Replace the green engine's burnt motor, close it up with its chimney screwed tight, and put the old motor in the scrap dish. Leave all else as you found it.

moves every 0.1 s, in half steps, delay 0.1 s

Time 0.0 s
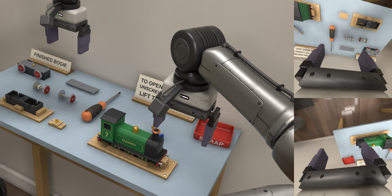C532 R523611393500600500411500546094e560578322 L449609476500600500411500546094e371575454

hold
B505500500
B519500500
B533500500
B540500500
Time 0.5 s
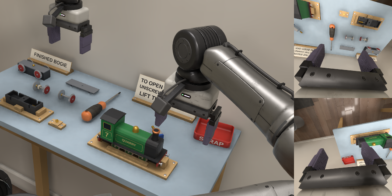C532 R526611399500600500411500546094e563578328 L452609482500600500411500546094e374575461

B536500500
B523500500
hold
hold
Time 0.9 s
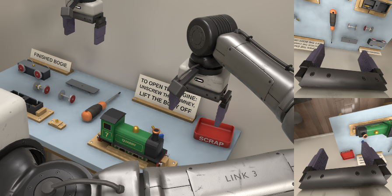C532 R531611410500600500411500546094e568578338 L457608492500600500411500546094e379575470

hold
hold
hold
hold
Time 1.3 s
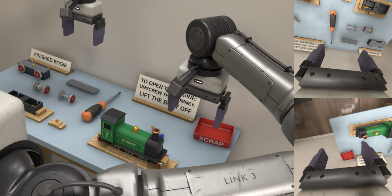C532 R531611409500600500411500546094e568578337 L457609491500600500411500546094e379575470

hold
R489510511500500500460
R477524524500502500460
R462540540500504500460
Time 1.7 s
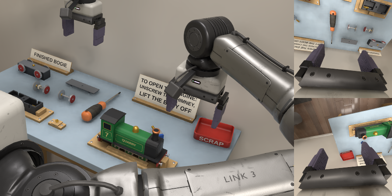C532 R528613411500600500412500547092e568579340 L457609491500600500411500546094e379575470

R448552553500506500460
R442556558500506500460
R443554558500504500462
R457544546502504500500
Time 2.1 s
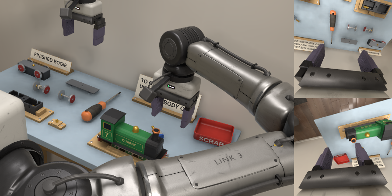C532 R517625423500600499413501550056e564582357 L457609491500600500411500546094e379575470

R471530529e486502535
R487514513e492498517
hold
R500500500
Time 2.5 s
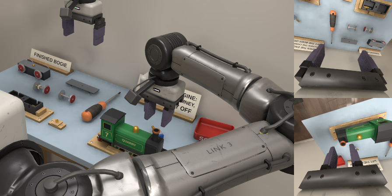C532 R513629427500600500414500551036e562583362 L457609491500600500411500546094e379575470

hold
R500502500
R500516500
R500534500
R500548500
R500554500
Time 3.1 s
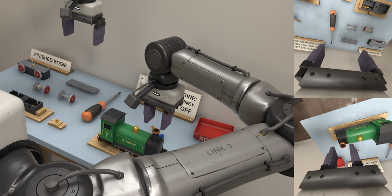C532 R513634427500600500414500551036e562586362 L457609491500600500411500546094e379575470

R500546500
R500532500
R500514500
hold
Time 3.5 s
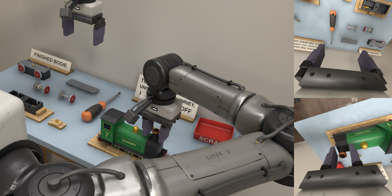C532 R513643427500600500414500551036e562590362 L457609491500600500411500546094e379575470

hold
R500500500500500500464
hold
hold
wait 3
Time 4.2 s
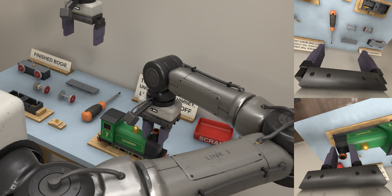C532 R513643427500600500414500551025e562590362 L457609491500600500411500546094e379575470

hold
hold
R500500500500476500500
R500500500500432500500e500498500
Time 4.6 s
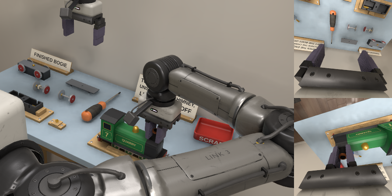C532 R513643427500600500413500549019e562590362 L457609491500600500411500546094e379575470

R500500500500402500500
R500500500500394500500
R500500500500392500500e500496500
R500500500500392500500
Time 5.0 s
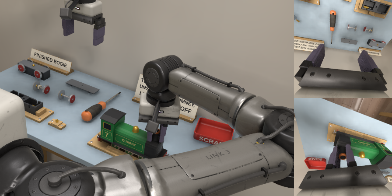C532 R513643427500600500402500480019e562590362 L457609491500600500411500546094e379574470

R500500500500392500500
R500500500500392500500
R500500500500392500500
R500500500500390500500e500498500
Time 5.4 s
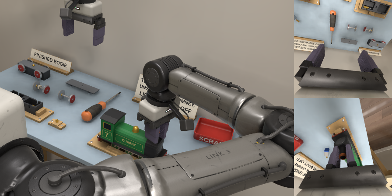C532 R513643427500600500447500415019e562591362 L457609491500600500411500546094e379574470

R500500500500392500500
R500500502500392500500
R500500502500392500500e500498500
R500500500500392500500
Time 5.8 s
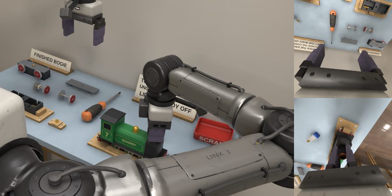C532 R513643427500600500525500403019e562591362 L457609491500600500411500546094e379575470

R500500500500390500500
R500500500500392500500
R500500500500392500500e500496500
R500500500500392500500
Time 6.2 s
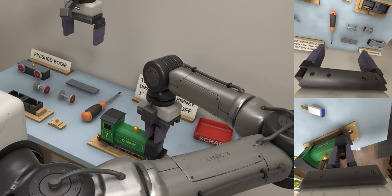C532 R513643427500600500588500452019e562591362 L457609491500600500411500546094e379575470

R500500500500392500500
R500500502500392500500
R500500502500416500500e500494500
R498500500500458500500
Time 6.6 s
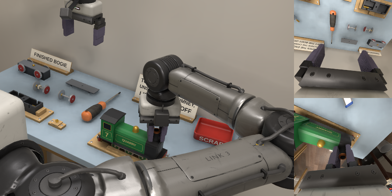C532 R513643427500600500596500529019e562591363 L457609491500600500411500546094e379575470

R498500500
hold
hold
R500500500500500500510
R500500500500500500509
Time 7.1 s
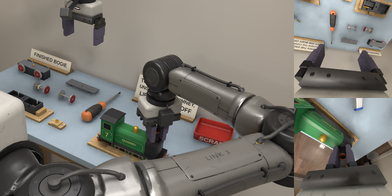C532 R513643427500600500592500539019e562590362 L457609491500600500411500546094e379575470

hold
hold
hold
hold
R500500500500526500500
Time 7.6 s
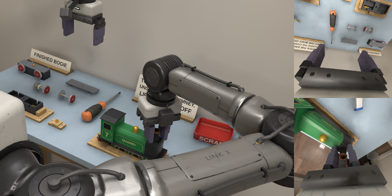C532 R513643427500600500592500539028e562590362 L457609491500600500411500546094e379575470

R500500500500572500500
R500500500500602500500
R500500500500612500500
R500500502500614500500e500494500
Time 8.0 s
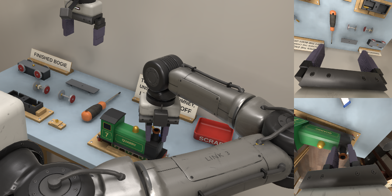C532 R513643427500600500599500484028e562591362 L457609491500600500411500546094e379575470

R500500502500614500500
R500498500500612500500
R500500498500614500500
R500500500500614500500e500496500
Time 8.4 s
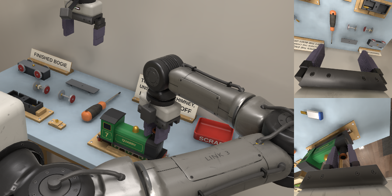C532 R513643427500600500553500415028e562591362 L457609491500600500411500546094e379575470

R500500500500614500500
R500500500500612500500
R500502500500614500500e500500500
R500500500500614500500
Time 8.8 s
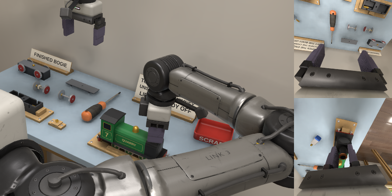C532 R513643427500600500471500404028e562591362 L457609491500600500411500546094e379575470

R500500500500614500500
R500500500500612500500e500496500
R500500500500614500500
R500498500500614500500
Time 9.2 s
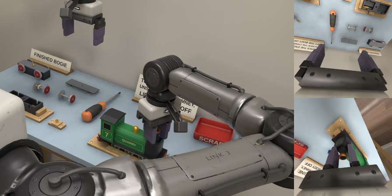C532 R513643427500600500409500460028e562590362 L457609491500600500411500546094e379575470

R498500500500612500500e500496500
R500500500500614500500
R500500500500614502500
R500500500500612502500e500498500
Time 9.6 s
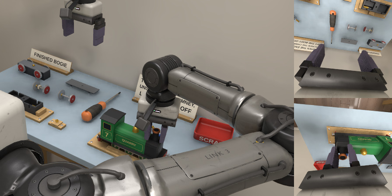C532 R513643427500600500409500543028e562590362 L457609491500600500411500546094e379575470

R500500500500614500500
R500500500500614500500
R500502500500614500500e500498500
R500500500500614500500
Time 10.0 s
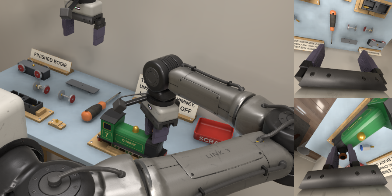C532 R513643427500600500472500596028e562590362 L457609491500600500411500546094e379575470

R500498500500612500500
R500500500500588500500e498496502
R500500500500544500500
hold
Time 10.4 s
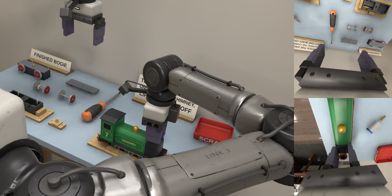C532 R513643427500600500542500591028e562589363 L457609491500600500411500546094e379575470

hold
hold
R500502500500498500472
hold
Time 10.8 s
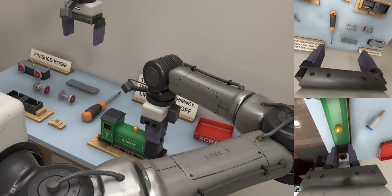C532 R513643427500600500543500590028e562589362 L457609491500600500411500546094e379575470

R500500500500500500500
hold
hold
hold
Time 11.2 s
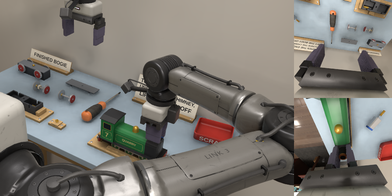C532 R513643427500600500543500590019e562589362 L457609491500600500411500546094e379575470

hold
hold
R500500500500474500500
R500500500500430500500
R500500500500398500500
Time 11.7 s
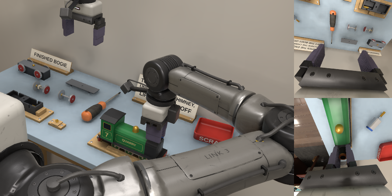C532 R513643427500600500529500596019e562590362 L457609491500600500411500546094e379575470

R500500500500388500500e500498500
R500500500500388500500
R500500500500386500500
R500500500500386500500e500502500
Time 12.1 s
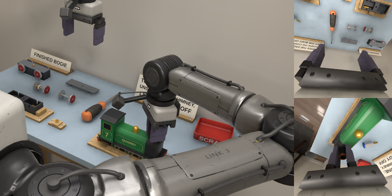C532 R513643427500600500448500586019e562590362 L457609491500600500411500546094e379575470

R500500500500388500500
R500500500500386500500
R500500500500386500500e500500500
R500500500500388500500
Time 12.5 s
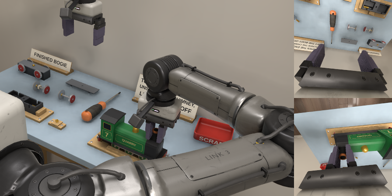C532 R513643427500600500401500517019e562590362 L457609491500600500411500546094e379575470

R500500500500386500500
R500500500500386500500e500500500
R500500500500386500500
R500500500500386500500
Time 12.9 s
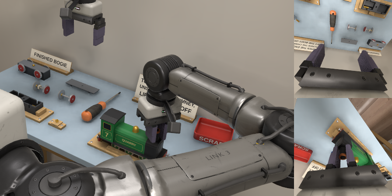C532 R513643427500600500422500437019e562590362 L457609491500600500411500546094e379574470

R500500500500386500500e498498502
R500500500500388500500
R500500500500388500500
R500500500500386500500e500498500
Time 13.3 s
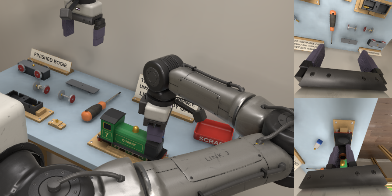C532 R513643427500600500496500400019e562591362 L457609491500600500411500546094e379575470

R500500500500386500500
R500500500500386500500
R500500500500386500500e500496500
R500500500500386500500
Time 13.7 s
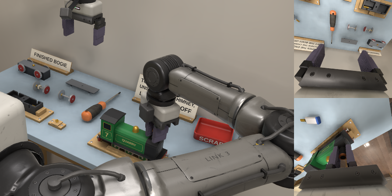C532 R513643427500600500573500432019e562590362 L457609491500600500411500546094e379575470

R500500500500386500500
R500500500500386500500
R500500500500386500500e500500500
R500500500500412500500
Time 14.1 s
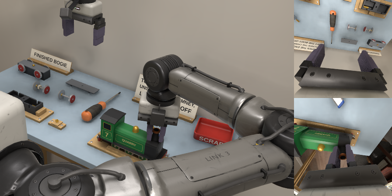C532 R513643427500600500599500511019e562591362 L457609491500600500411500546094e379575470

R500500500500458500500
hold
hold
R500500500500500500510
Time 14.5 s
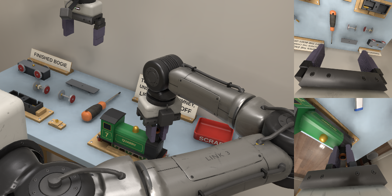C532 R513643427500600500592500539019e562591362 L457609491500600500411500546094e379575470

R500500500500500500509
hold
hold
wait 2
R500500500500508500500
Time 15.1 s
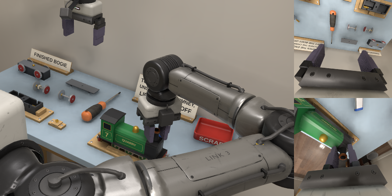C532 R513643427500600500592500539028e562591362 L457609491500600500411500546094e379575470

R500500500500548500500
R500500500500590500500e500498500
R500500500500608500500
R500500500500614500500
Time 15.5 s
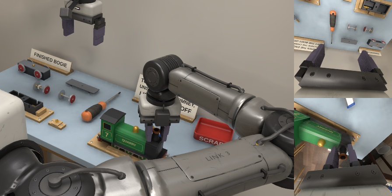C532 R513643427500600500600500495028e562591362 L457609491500600500411500546094e379575470

R500500500500614500500e500498500
R500500500500614500500
R500500500500612500500e498494502
R498500500500614500500
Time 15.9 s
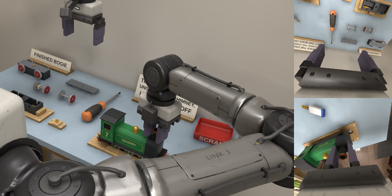C532 R513643427500600500562500421028e562590362 L457609491500600500411500546094e379575470

R500498500500614500500
R500498500500614500500
R500502500500612500500e500494500
R500500500500612500500
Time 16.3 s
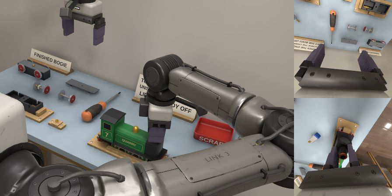C532 R513643427500600500481500402028e562590362 L457609491500600500411500546094e379575470

R500500500500612500500
R500500500500614500500
R500500500500614500500e500494500
R500500500500614500500
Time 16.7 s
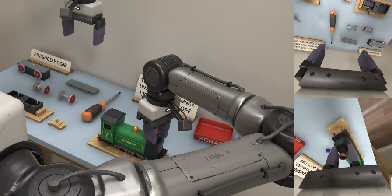C532 R513643427500600500414500449028e562590362 L457609491500600500411500546094e379575470

R500500500500614500500
R500500500500614502500
R500500500500614500500e500496500
R500500500500612500500
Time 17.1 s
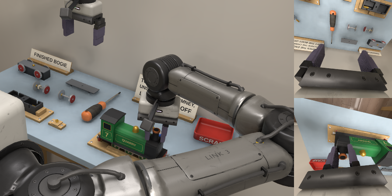C532 R513643427500600500405500532028e562590362 L457609491500600500411500546094e379575470

R500500500500612500500
R500500500500614500500e500498500
R500500500500614500500
R500500500500612500500
